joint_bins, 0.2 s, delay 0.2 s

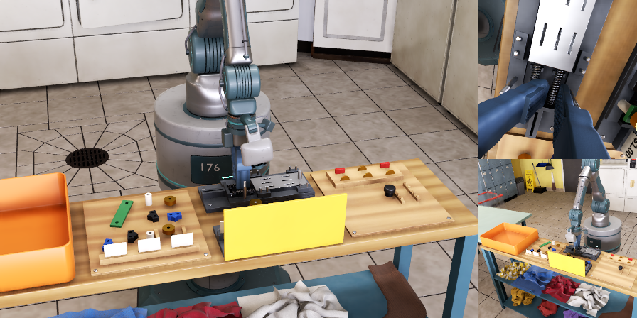R joints -5 20 126 0 29 87, 470 40 851, 8 1 -100, 99 14 8, 13. Torso joints 93. Base. Camera 1927 -116 1725, -87 9 -48, 10 99 0

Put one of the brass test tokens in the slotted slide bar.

127 117 123 128 144 129 64 128 128 128 128
